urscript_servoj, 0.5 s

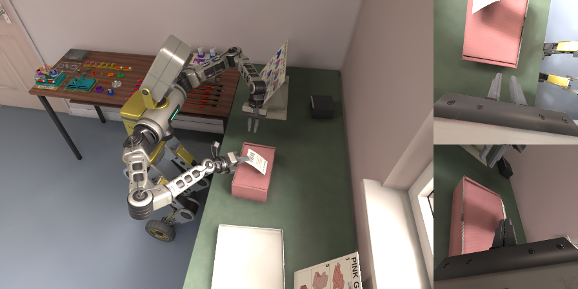R joints 105 59 -112 127 35 -18 -9, 468 -70 938, 59 72 -37, 50 4 86, 0. L joints 108 45 -98 101 113 -77 -35, 444 129 922, 0 -31 -95, -100 -2 0, 18. Torso joints 288. Base. Camera 666 -851 1942, -26 61 -75, 94 34 -5
servoj([1.8261, 1.0350, -1.9606, 2.2205, 0.6066, -0.3167, -0.1501]) # right
rq_move(254) # right
servoj([1.8788, 0.7849, -1.7159, 1.7640, 1.9776, -1.3449, -0.6040]) # left
rq_move(213) # left
set_torso([0.288])
set_base([0.000, 0.000, 0.0000])

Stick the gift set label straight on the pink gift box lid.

servoj([1.6496, 1.0710, -1.8866, 2.2360, 0.4467, -0.3188, -0.1213]) # right
rq_move(255) # right
set_base([0.000, 0.000, -0.0001])
